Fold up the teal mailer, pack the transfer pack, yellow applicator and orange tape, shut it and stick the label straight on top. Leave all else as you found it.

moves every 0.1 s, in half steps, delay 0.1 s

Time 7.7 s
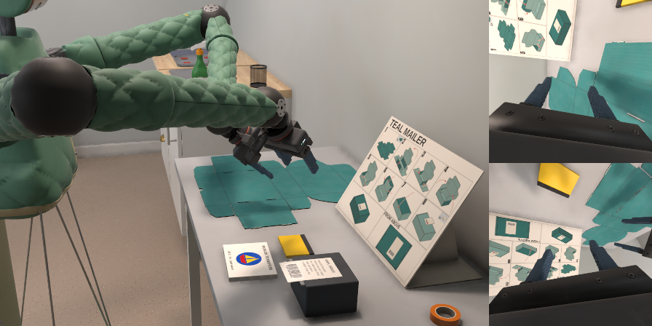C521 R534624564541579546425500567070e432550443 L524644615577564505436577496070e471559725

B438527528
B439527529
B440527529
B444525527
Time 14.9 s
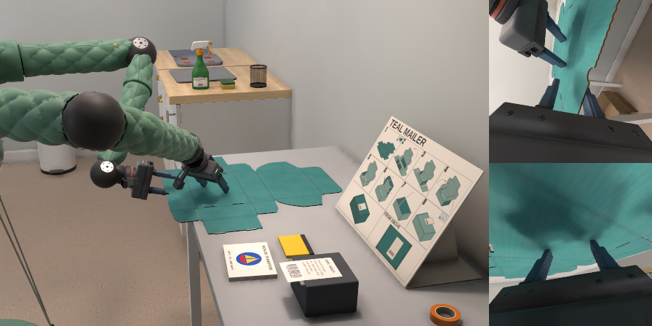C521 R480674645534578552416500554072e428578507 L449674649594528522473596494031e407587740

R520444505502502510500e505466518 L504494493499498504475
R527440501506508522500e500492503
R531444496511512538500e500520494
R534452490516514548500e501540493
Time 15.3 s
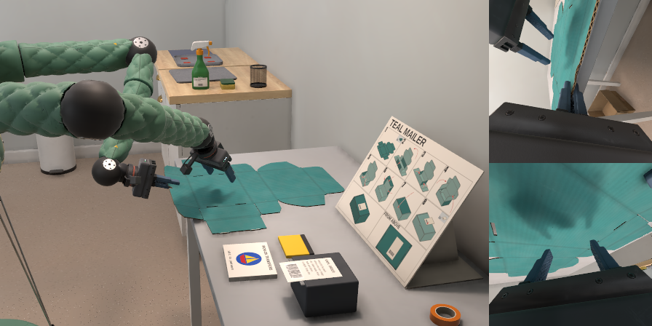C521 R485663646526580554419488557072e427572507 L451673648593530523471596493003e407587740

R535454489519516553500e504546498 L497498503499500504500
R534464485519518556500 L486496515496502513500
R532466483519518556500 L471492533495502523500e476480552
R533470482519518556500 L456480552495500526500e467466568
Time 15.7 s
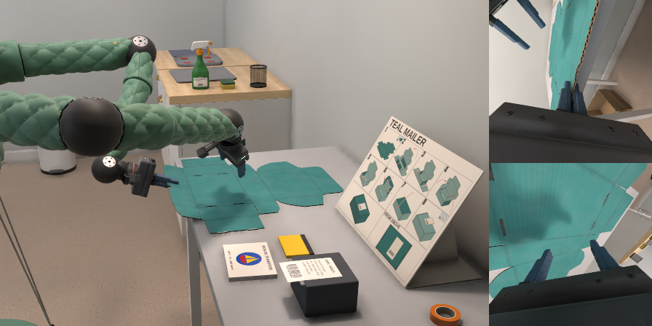C521 R494655642501578563439451562072e427580505 L449673650591534521467594492003e406586742

R533474479517516555500 L447470560495500523500e458466576
R536478476517518555500 L448452558496500521500e453454579
R537480475519518556500 L453436552496500519500e450444571
R540480472520518555500 L460422545498498517500e448436569
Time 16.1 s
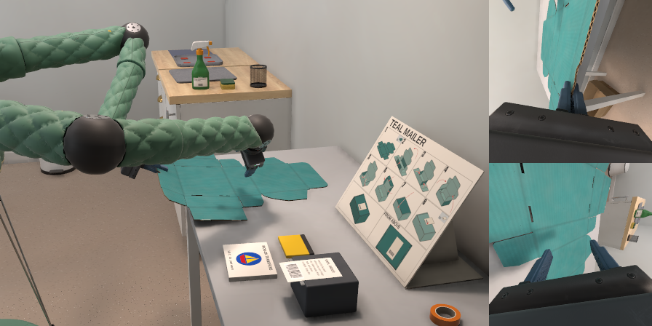C521 R502650638480565573472425560072e427589505 L439665662585548519453588489003e398577758

R544480470519518553500 L466418539496498516500e447436560
R546486475516516548500 L474414530498500514500e448434550
R547498479513512542500 L480408525498500514500e446432548
R534516493508506524500 L488406516496500516500e450436535
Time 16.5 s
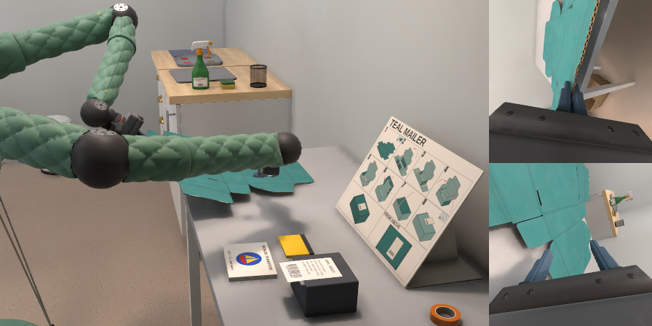C521 R512648631469545584510414550072e429598508 L432647669580558518444582487003e386562771

R519530507503504508500 L496408507495500517500e454436525
R506530511 L500420503496500519500e462448520
R499514507 L501440501496500519500
R497502503 L501466501498500511500
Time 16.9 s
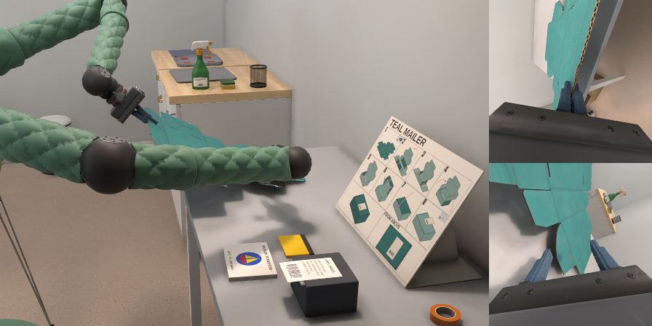C521 R516653632468540586518414547072e431603514 L432630671572568516434574485003e376548777

hold
hold
hold
L496500502500500503500
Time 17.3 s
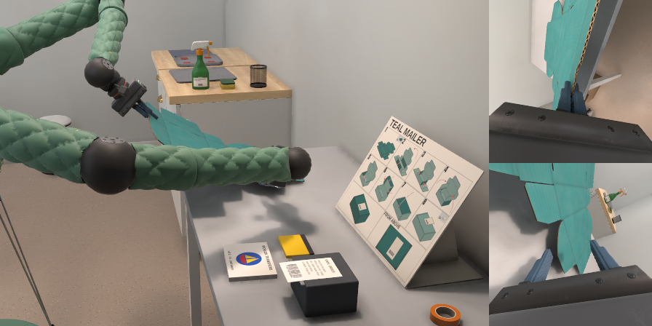C521 R516653632468540586518414547072e431603514 L432627671570570516432571484003e374545778

L496498502
hold
hold
R496496502
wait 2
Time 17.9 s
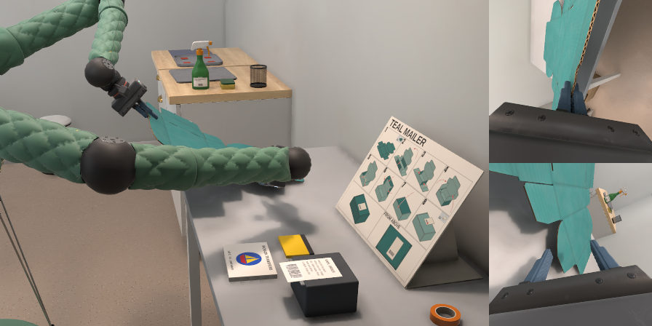C521 R516653632468540586518414547072e431603514 L432627671569571516431571484003e374545779

R489508512
R481520526
R474528545501500499500
R472530556501500496500
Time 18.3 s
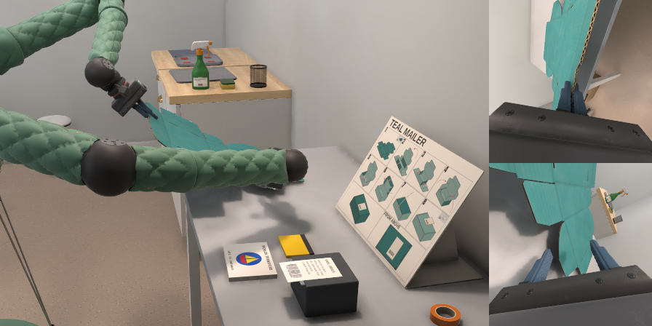C521 R514657636468540586518414547072e431604514 L432627671569571516431571484003e374545779

R475524553
R480516544
R489506523
R496500507
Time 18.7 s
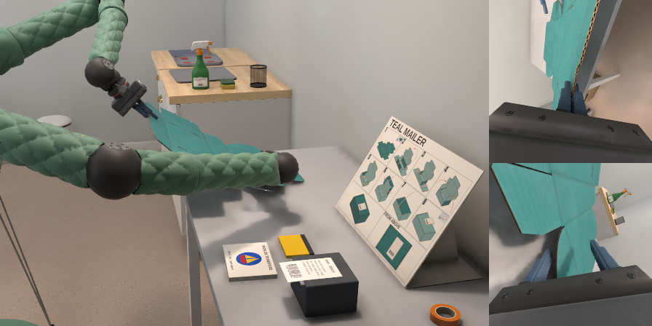C521 R509662646468540586516413547072e432608518 L432627671569571515431571484003e374545779

hold
hold
R499496501501500499460
R497496503500500500460
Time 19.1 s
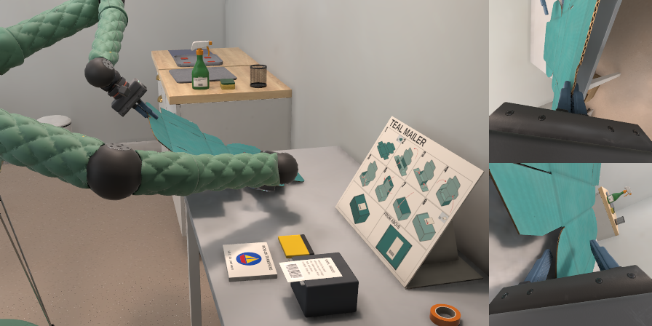C521 R509662646468540586516413547072e432608518 L432627671569571516431571484003e374545778

R496496502499500499460
R497496500499500499460
R497496500500500500470
hold
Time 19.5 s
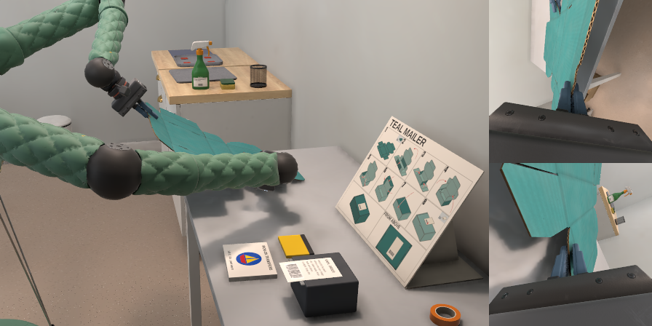C521 R509662646469541586516413547002e432608518 L432627671569570516432571484003e374545778

hold
hold
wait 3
R501496501500500497500 L497502500
R504494501501500493500 L496510502501502499500
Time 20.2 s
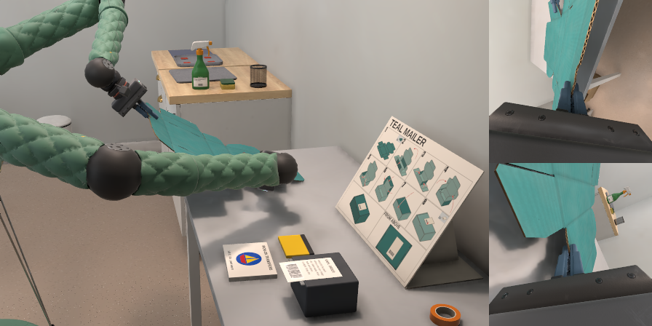C521 R509662646469540586516413546002e432609518 L432627671569570516431571484003e374545778

R513488504505500480500 L494534500503502491500
R520480508507500466500 L492558500504502484500e532548483
R519476507511500456500 L492578500506502479500e543562477
R514474505515500449500 L493588499508502477500e549576474
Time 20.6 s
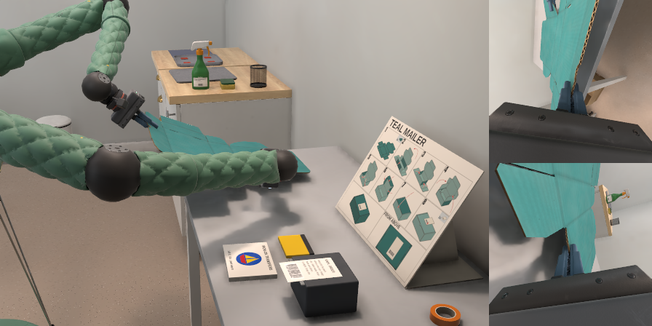C521 R513660647476541588500409542002e432609517 L432637671576563517439578485003e378551777

R503478503517498447500 L493590499508502477500e549584469
R493482502520498447500 L493592499506500479500e547584467
R484486499521496446500 L494590500506500479500e543584466
R474488498525494441500 L496590502506500479500e540586461
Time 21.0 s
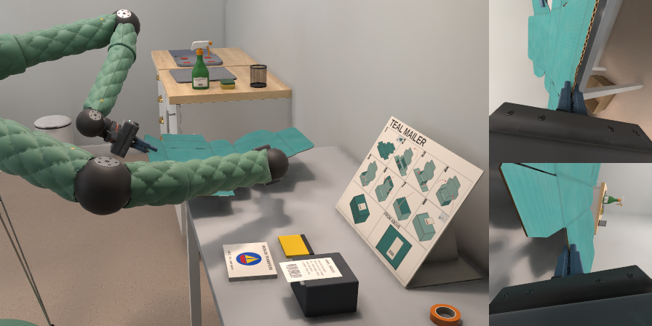C521 R514656646491536593465412531002e428613511 L431656670586548519454588489003e388567770

R462482494529490437500 L499574501505500483500e530570468
R452474493532486434500 L499552501505500489500
R442470492532482431500 L501530501504500493500e507544493
R436470492531478433500 L501516501503500494500e499540504
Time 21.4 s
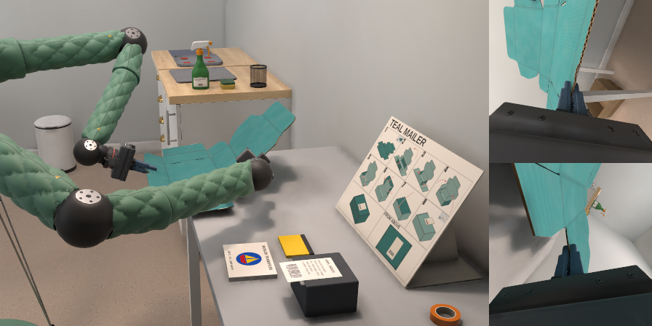C521 R508652645499518598426433511002e419627502 L430671670591536521465593492003e395582763

R432470491528474430500 L503508503e492536514
R430472489525474430500 Le492526514
R426480488522472430500e479554508
R425486487518472432500e485540508
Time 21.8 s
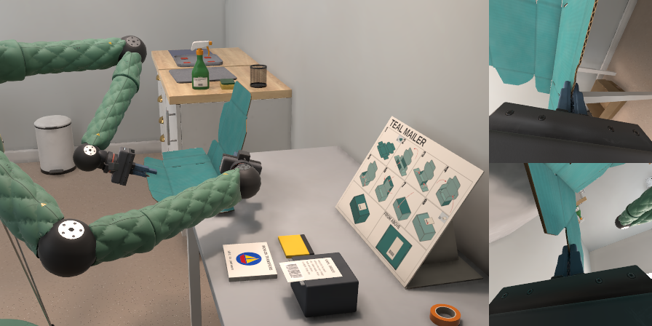C521 R494646642488502599403479489002e411643499 L430673670592534521467594491003e394590765

R423494485515472429500e486530506
R425502487511474428500
R426512488508478428500
R426522488506480426500
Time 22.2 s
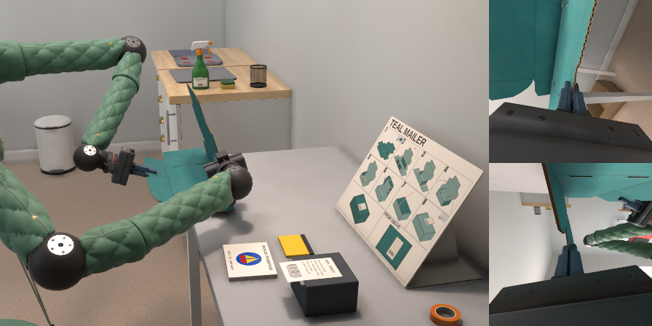C521 R479646638471502596410533472002e405649497 L430673670592534520467594491003e394590766

R428532489505482425500 L503498503503500506500
R435538491502486428500e480510484 L503496503502500507500
R447538495501490438500e483506484 L503496503502500507500
R460530498501494455500 L501496501504500507500
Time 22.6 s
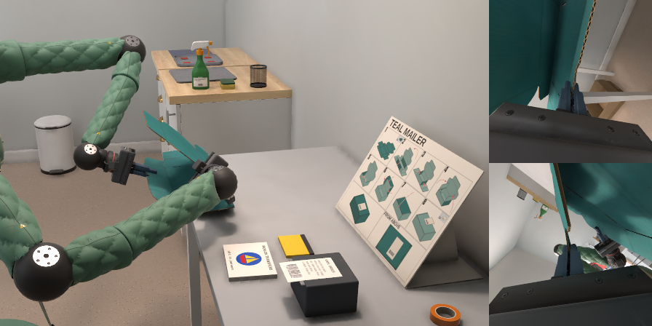C521 R466653635466515593443575467002e400653493 L430673670591536520466593490003e393590766

R473520502499496475500
L506494500503498503500
hold
hold
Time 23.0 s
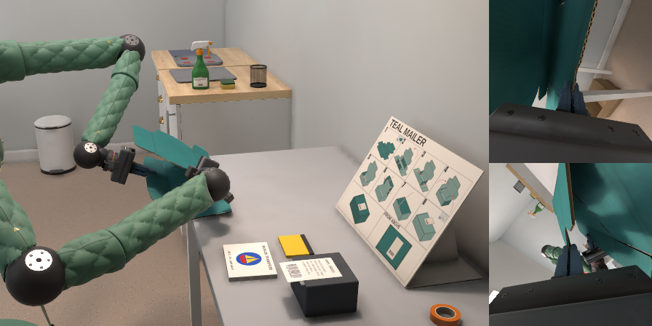C521 R464656634467520592457584467002e397653490 L429673671590538519463593491003e393589767

R500488511498502520500 L508490500499498510500
R512476514498506540500 L510486501498498523500
R527466518498512558500 L511484502494498538500
R543460519496516571500 L511482502492500550500e471446533
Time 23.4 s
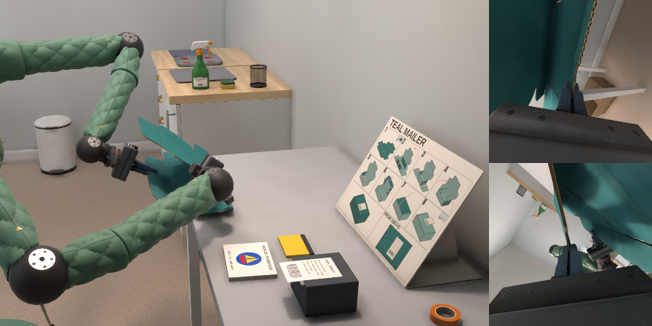C521 R466653635467514593442575468002e398653491 L430672671586547519454588489003e391587770

R553462520494518579500e529490525 L513482504490500557500e471440531
R557468521494520579500e529484522 L513482504489500561500e474444525
R563474521491522580500 L516482504489500567500e477446522
R566480521487522578500 L516482504487500570500e481464518
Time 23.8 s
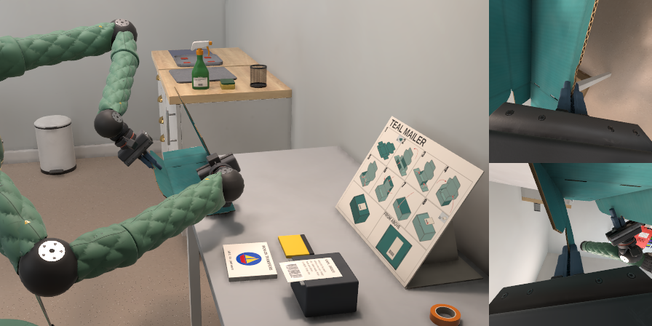C521 R479646638476501597408531477002e402651494 L433669671560579514423561482003e384576777

R566490521484522578500 L519482504485500571500e486510517
R566498521481522576500 L519482504484502573500e496528510
R553502517485518560500 L516486504486502561500
R536502512489512541500 L511488500490502543500
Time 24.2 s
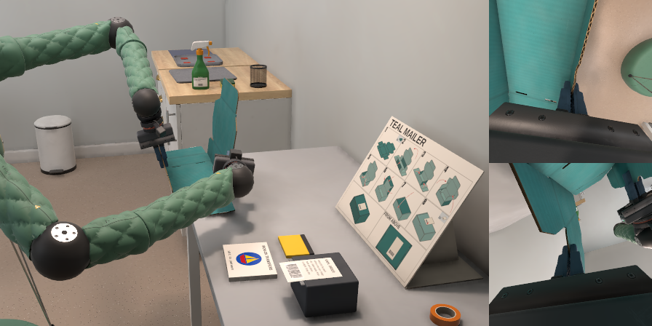C521 R493645642491504599403477492002e408643496 L437667672515599504404515477003e381575781

R516498507494506524500 L503490497494502524500
R504492504
hold
hold
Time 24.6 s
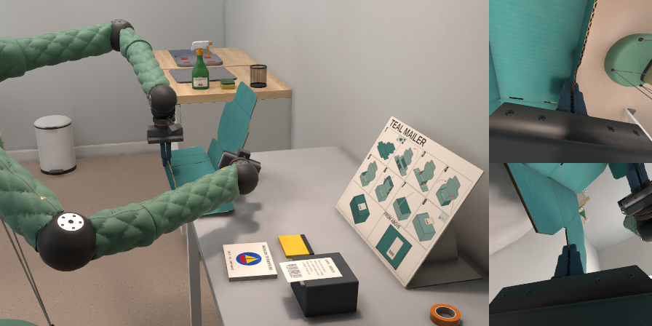C521 R496646642493507599407463496002e411637497 L438666672500600500403500477003e381577780

R499496504503502500520
hold
hold
hold
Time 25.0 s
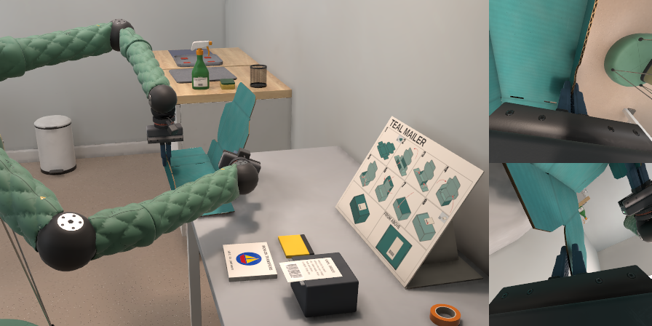C521 R497646642494507600407464497018e411638497 L438666672500600500403500477003e382577780

hold
R499496499
R500492494
R505482474
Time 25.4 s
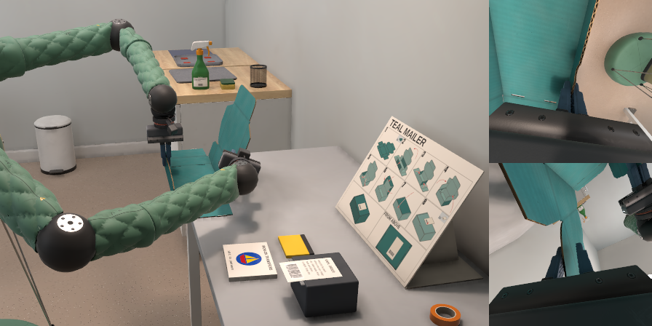C521 R497646642494506600407463497022e411638497 L438666672500600500402500478003e382577780

R511472456499498499500
R514472450500494489500
R513476454502486474500
R514490459501474455500
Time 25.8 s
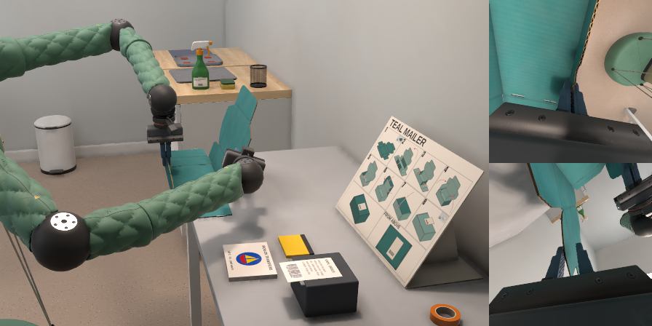C521 R499641633491507599405469494022e410636494 L438666672500600500402500478003e382577780

R517502461501464438500
R517516470504460429500e540508562
R515526478505458428500e545504569
R512532484502458428500
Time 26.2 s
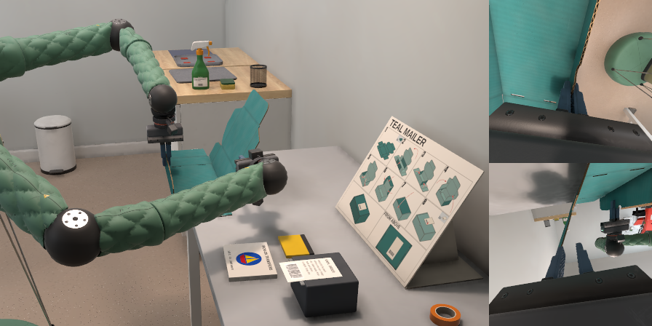C521 R503643626470513595406513469022e414637500 L438666672500600500402500478003e382577780

R511532488502458425500
R511534491503458426500
R510534493504460429500
R510538493502458428500
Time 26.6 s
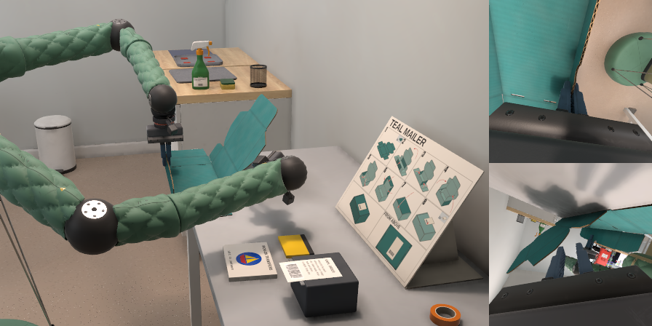C521 R507651623455532583440558445022e421636511 L438666672500600500402500478003e382577780

R508542497502460428500e525488543
R506542500502464436500e519492535
R503542503501472449500e512500528
R499544507501484470500e509510528
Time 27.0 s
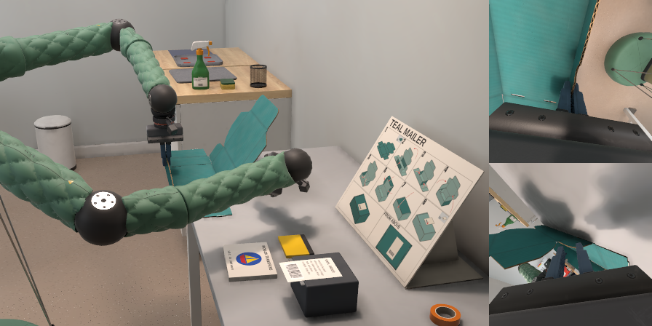C521 R508661622454553571490577436022e425634516 L438666672500600500402500478003e382576780

R497540509500494489500
R497524506
R497506503
hold
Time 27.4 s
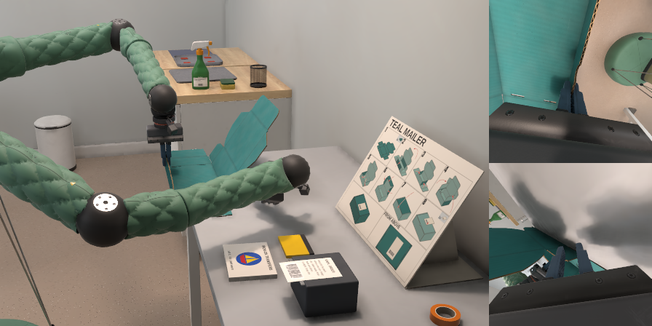C521 R509668623455557569500577436022e425636518 L438666672500600500402500478003e382576780

hold
R489504514499500499478
R480512530
R467514546500500500500
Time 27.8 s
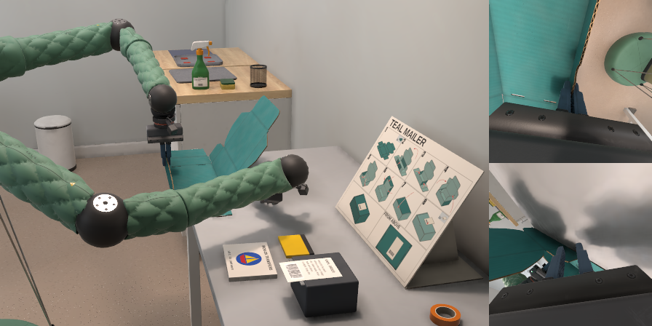C521 R507669625456558569501577436022e424636518 L438666672500600500402500478003e382576780

R463510548
R463506525500502494500
R465500497500506489500
R458494483498518487500
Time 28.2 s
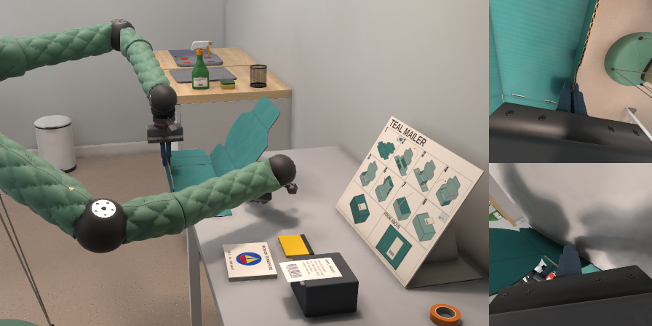C521 R500672631458559569502577436000e423639518 L438666672500600500402500478003e382576780

R453490483497528486500
R446480490497538483500
R445468503498542484500
R444464521498544490500
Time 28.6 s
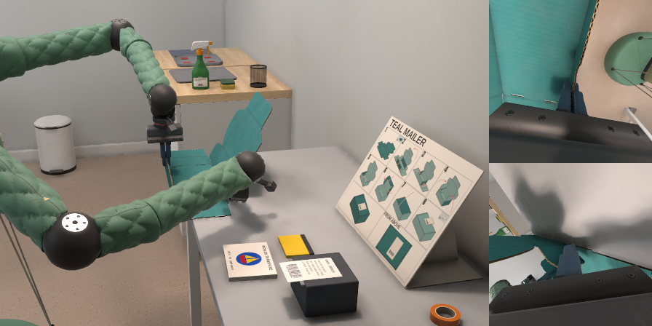C521 R490669629482564575496575434000e413639500 L438666672500600500402500478003e382576780

R450466538500544497500e485480466
R459476555500544500500
R471486566501546501500
R487500573501546501500
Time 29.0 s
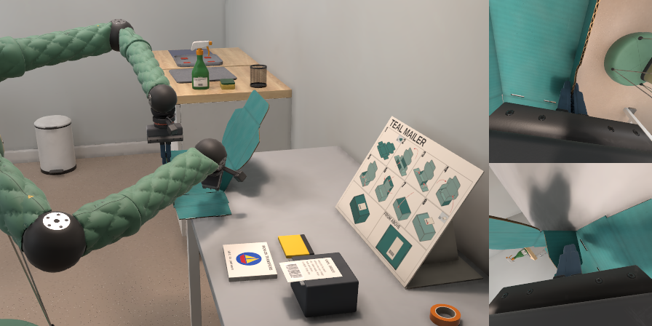C521 R481664638509565576476575438000e408634490 L438666672500600500402500478003e381577780

R501512569501544501500
R510516553500534500500
R512514536500522500500
R509508517
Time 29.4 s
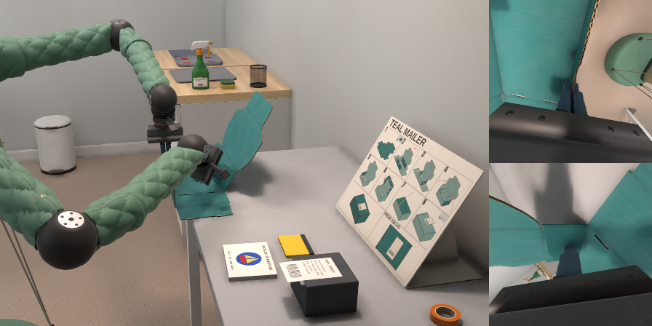C521 R482666650529564571460575448000e412637496 L438666672500600500403500478003e382577780

hold
hold
hold
hold
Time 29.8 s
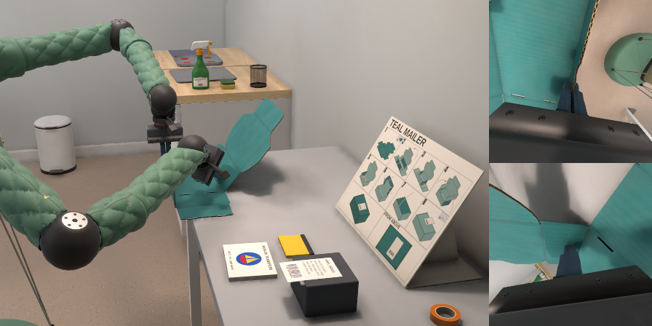C521 R483667651530564570459575449000e412638499 L438666672500600500403500478003e382577780

hold
R499500504
hold
hold
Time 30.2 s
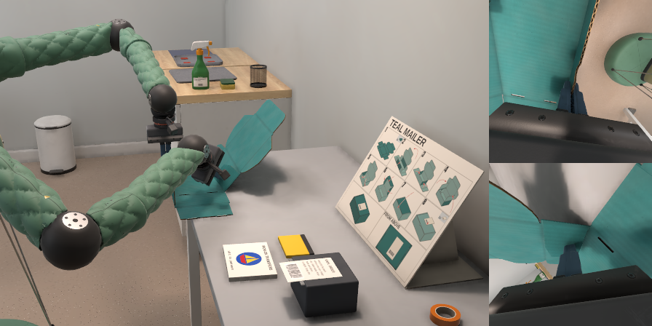C521 R483668652530564570459575449000e413638499 L438666672500600500403500478003e382577780

hold
R491492492500498500500
R485486481500492500500
R482480467500480500500
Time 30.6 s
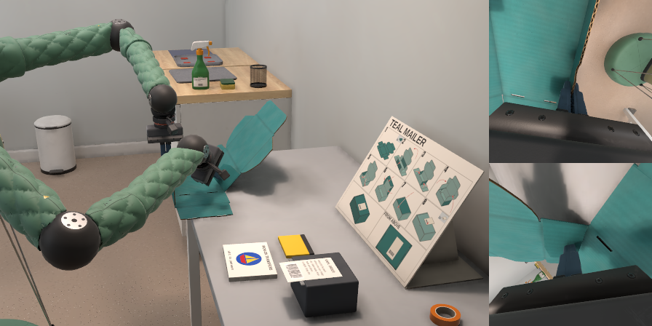C521 R482667650529564571459575448000e412638498 L438666672500600500403500478003e382577780

R483478457500468500500
R489482451500470500500
R493486446500478500500
R491490428500486500500
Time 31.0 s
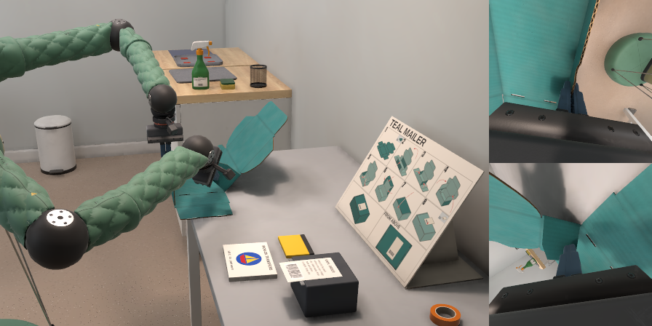C521 R480664641515564575470575441000e409633491 L438666672500600500403500478003e382577780

R484490406500492500500
R474490390500494500500
R461490387500494500500e434466424
R435496406500494500500
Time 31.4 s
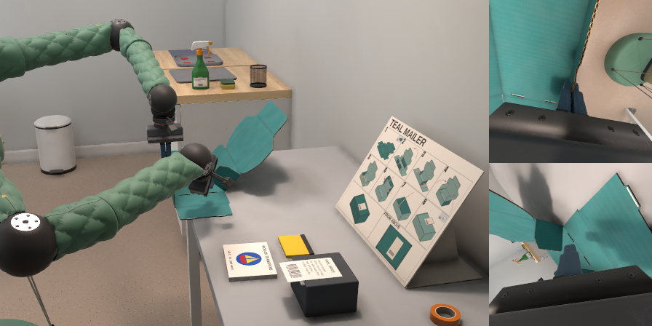C521 R476662620511564576474576440000e398629477 L438666672500600500402500478003e382577780

R409500431500494500500
R388504452500492500500
R383506470500492500500
R395512492500494500500
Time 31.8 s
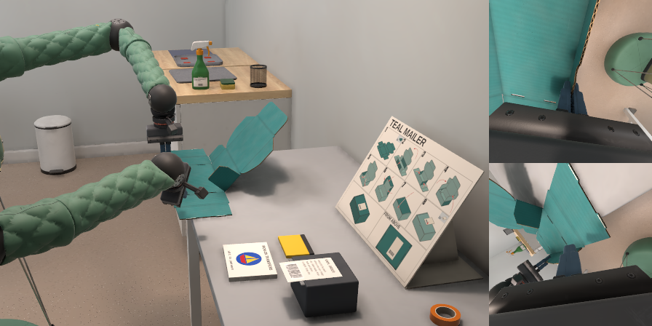C521 R456663606507564577477576439000e382620462 L438666672500600500402500478003e381577780

R420516518499494501500
R458522554
R484526578500496500500e555548549
R502522571500496500500
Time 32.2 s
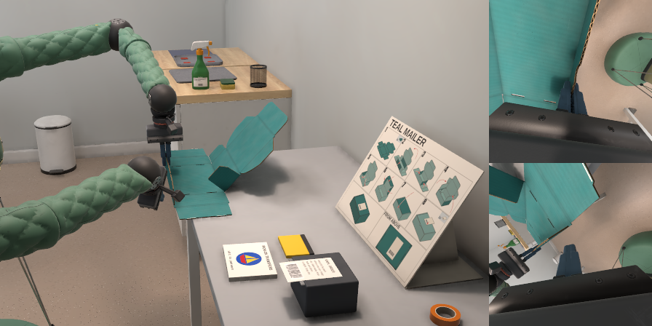C521 R442667612504564577479576438000e378620459 L438666672500600500402500478003e382577780

R515512545
R536502520500496500500
R557496510500492500500
R566496523500486500500
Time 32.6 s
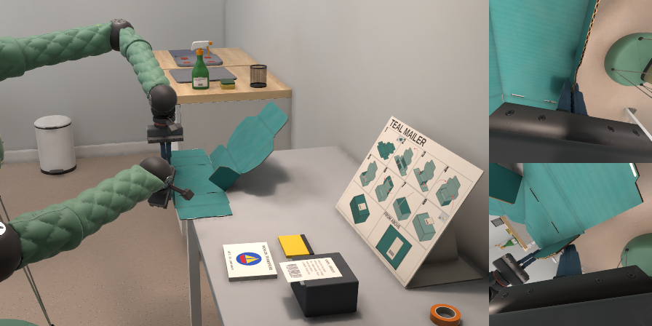C521 R448670620502564577481576437000e386626466 L438666672500600500402500478003e382577780

R561496543500484500500
R544496564499484499500
R523494574500484497500
R495496578500482497500e556528572
